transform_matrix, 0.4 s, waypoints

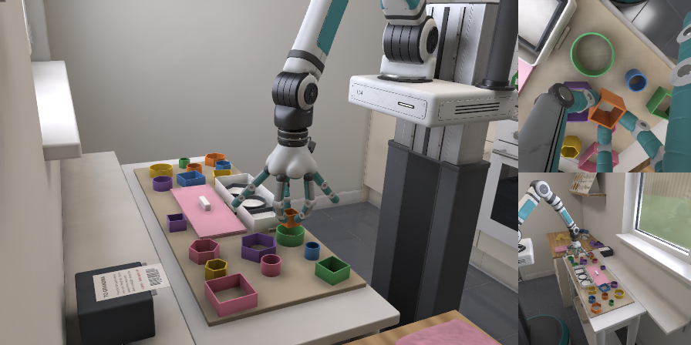R 517 211 108, 0 1 -100, 29 96 1, 32, tips 0 -23 147, 109 -36 133, 15 20 147, -14 19 146, -108 -35 134. Base. Camera 931 947 496, -40 -85 -34, -91 41 2
matrix: -0.957 0.289 0.001 0.517 0.289 0.957 0.007 0.211 0.001 0.007 -1.000 0.108; gripper: 0.032; thumb: 0.000 -0.023 0.147; index: 0.109 -0.036 0.133; middle: 0.015 0.020 0.147; ring: -0.014 0.019 0.146; little: -0.108 -0.035 0.134
base: 0.000 0.000 0.000

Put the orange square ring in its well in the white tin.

matrix: -0.928 0.373 0.000 0.504 0.373 0.928 0.004 0.118 0.002 0.004 -1.000 0.108; gripper: 0.028; thumb: 0.000 -0.021 0.146; middle: 0.013 0.018 0.146; ring: -0.013 0.019 0.146
